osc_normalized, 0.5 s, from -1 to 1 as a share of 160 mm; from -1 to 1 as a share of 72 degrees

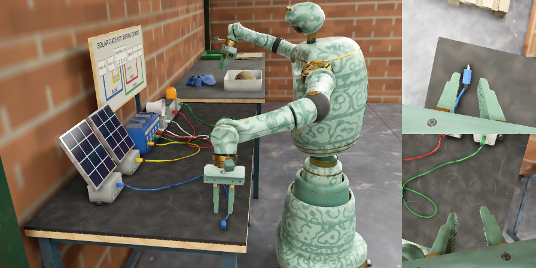R 517 -354 1080, 35 18 -92, 47 -88 0, 34. L 393 756 897, 2 34 -94, 100 -1 1, 28. Base. Camera 290 1624 1465, 17 -92 -36, -99 -16 -4

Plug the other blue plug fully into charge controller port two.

[0.000, 0.000, 0.000, 0.000, 0.000, 0.000, 0.38, 0.000, 0.000, -0.151, 0.000, 0.000, 0.067, 0.49, 0.000, 0.000, 0.000]
